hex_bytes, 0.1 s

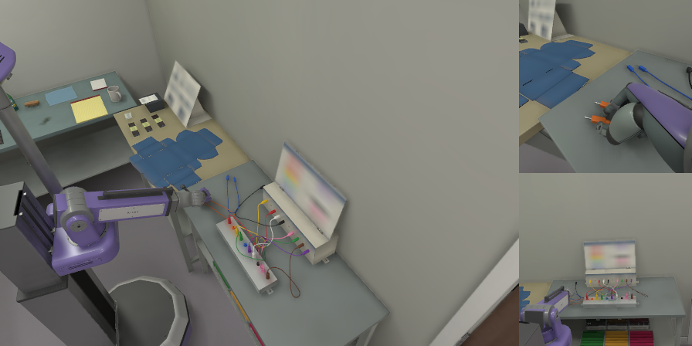R -369 1377 1224, -50 82 28, 60 10 79, 0, tips 15 38 122, 19 59 122, 7 32 77, -8 28 68, -17 30 59. Base. Camera 1392, -2 70 71, 100 3 0

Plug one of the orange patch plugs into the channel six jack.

8527FC749800800800FE67F97C981A7EC83C80E8007FC7F28018027F37FD80C7EF800800800
